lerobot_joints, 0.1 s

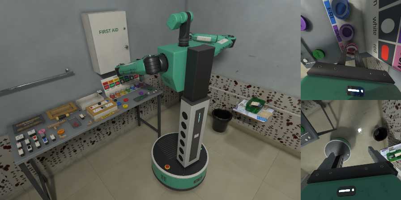R joints 105 80 -94 131 -81 97 -127, 404 -364 1075, 0 0 -100, -1 -100 0, 110. L joints 69 17 -83 71 -109 84 -47, 669 63 826, 0 0 -100, 98 -19 0, 25. Torso joints 656. Base. Camera -867 780 1605, 75 -40 -53, -49 -87 -3
{"right_j1.pos": 105.3, "right_j2.pos": 79.6, "right_j3.pos": -93.6, "right_j4.pos": 131.5, "right_j5.pos": -80.8, "right_j6.pos": 96.6, "right_j7.pos": -127.3, "right_grip.pos": 100, "left_j1.pos": 69.3, "left_j2.pos": 17.4, "left_j3.pos": -83.2, "left_j4.pos": 71.3, "left_j5.pos": -108.7, "left_j6.pos": 83.8, "left_j7.pos": -47.3, "left_grip.pos": 23, "t1.pos": 655.9, "forward.pos": 0.0, "left.pos": 0.0, "turn_left.pos": 0.0}

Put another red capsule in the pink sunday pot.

{"right_j1.pos": 105.3, "right_j2.pos": 79.7, "right_j3.pos": -93.6, "right_j4.pos": 131.5, "right_j5.pos": -80.8, "right_j6.pos": 96.6, "right_j7.pos": -127.3, "right_grip.pos": 100, "left_j1.pos": 69.3, "left_j2.pos": 17.2, "left_j3.pos": -83.2, "left_j4.pos": 70.5, "left_j5.pos": -108.6, "left_j6.pos": 83.7, "left_j7.pos": -47.9, "left_grip.pos": 37, "t1.pos": 655.9, "forward.pos": 0.0, "left.pos": 0.2, "turn_left.pos": 0.0}
